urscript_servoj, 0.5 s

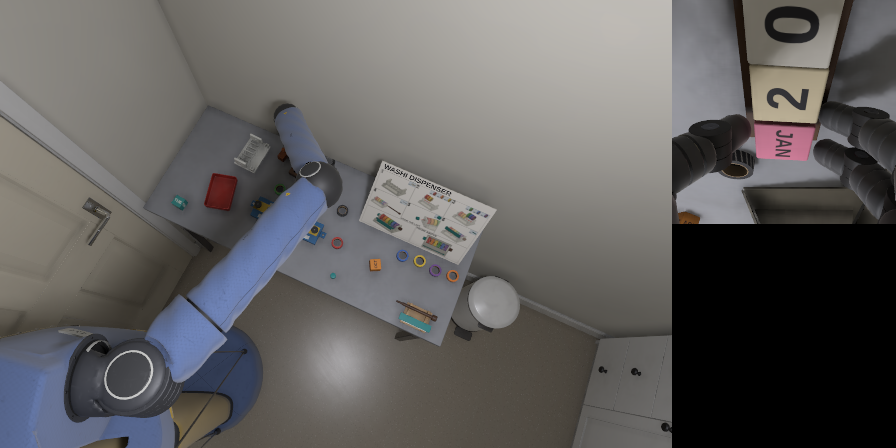R joints 81 38 -120 65 -76 -5 150, 785 -562 54, -21 -36 -91, 87 -49 0, 47, tips 0 -36 176, 15 34 178, -15 34 178. Torso joints 914. Base. Camera 138 -587 1593, 29 -2 -96, 4 -100 3
servoj([1.4104, 0.6593, -2.0943, 1.1260, -1.3229, -0.0857, 2.6185])
rq_move(176)
set_thumb([0.000, -0.036, 0.176])
set_index([0.015, 0.034, 0.178])
set_middle([-0.015, 0.034, 0.178])
set_torso([0.914])
set_base([0.000, 0.000, 0.0000])

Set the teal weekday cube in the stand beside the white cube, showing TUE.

servoj([1.4453, 0.6740, -2.0778, 1.1685, -1.3656, -0.0900, 2.6343])
rq_move(161)
set_thumb([0.000, -0.040, 0.176])
set_index([0.015, 0.039, 0.178])
set_middle([-0.015, 0.039, 0.178])
